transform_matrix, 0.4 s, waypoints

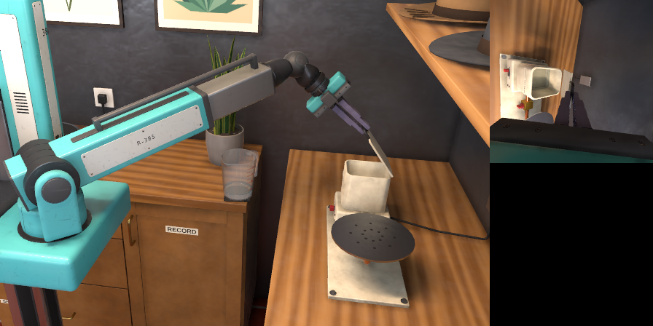R 770 448 332, 77 2 -64, 64 0 77, 8. Camera 603 -860 848, -12 89 -45, 99 14 3
matrix: -0.011 0.636 0.771 0.770 1.000 0.000 0.015 0.448 0.010 0.771 -0.636 0.332; gripper: 0.008

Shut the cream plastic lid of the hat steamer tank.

matrix: -0.012 0.559 0.829 0.721 1.000 0.002 0.013 0.447 0.005 0.829 -0.559 0.259; gripper: 0.006
